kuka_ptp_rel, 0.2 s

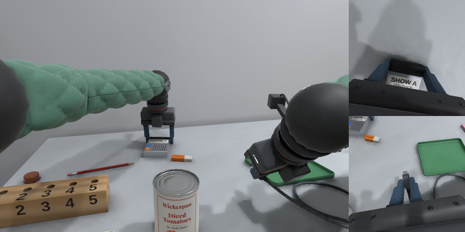R joints 85 42 -101 134 -142 99 -81, 643 -128 870, 63 -21 -74, -15 -98 15, 15. L joints 81 11 -86 56 77 -75 19, 1027 -41 816, 18 -9 -98, -46 -89 0, 74. Torso joints 602. Camera 346 196 1101, 89 -38 -26, -40 -92 -1

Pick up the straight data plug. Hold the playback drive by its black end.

R: PTP_REL {A1 0.23, A2 -0.01, A3 0.22, A4 0.08, A5 0.36, A6 0.13, A7 -0.09}
R: GRIP(0.1)
L: PTP_REL {A1 0.47, A2 0.28, A3 0.32, A4 0.86, A5 -0.02, A6 -0.70, A7 0.74}
L: GRIP(64.2)
